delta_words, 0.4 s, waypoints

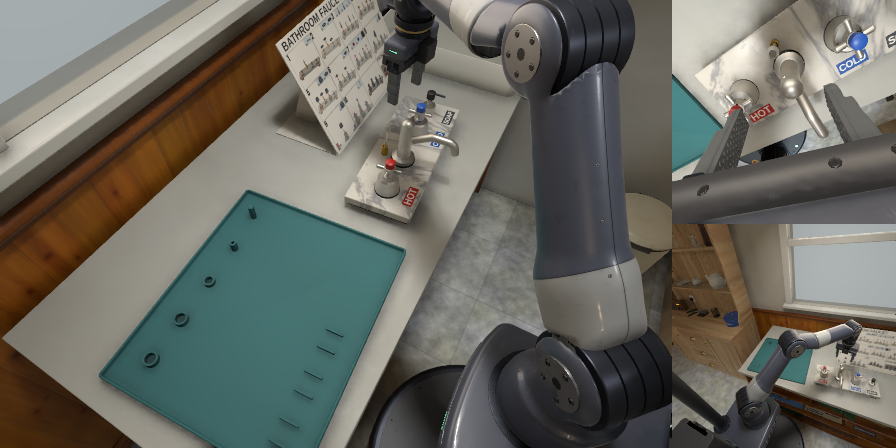R 131 513 716, 1 100 1, 65 -1 76, 72. Base. Camera 749, -1 81 59, 100 2 0

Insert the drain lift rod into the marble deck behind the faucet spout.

R right 75 up 26 near 45 tipaway 0 open 37
